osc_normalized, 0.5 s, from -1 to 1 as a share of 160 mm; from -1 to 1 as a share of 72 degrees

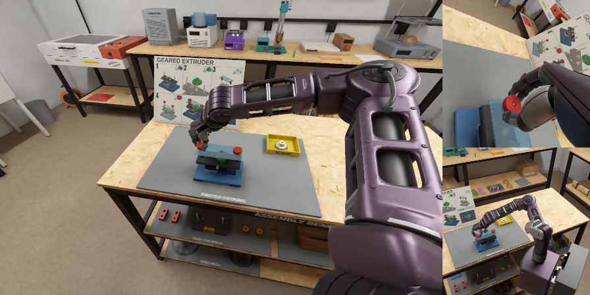R 535 -145 128, -1 0 -100, 97 24 -1, 21, tips 12 23 104, 20 56 105, 5 57 105, -8 34 48, -18 34 43. Base. Head -24 42. Camera 128 -36 492, 68 -30 -67, -40 -92 0

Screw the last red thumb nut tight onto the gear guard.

[-0.001, 0.003, -0.005, 0.000, 0.000, -0.765, 0.85, -0.001, -0.007, 0.004, -0.001, 0.006, 0.000, 0.000, 0.000, 0.000, -0.004, 0.013, -0.012, -0.002, 0.008, -0.006, 0.000, 0.000, 0.000, 0.000, 0.000]
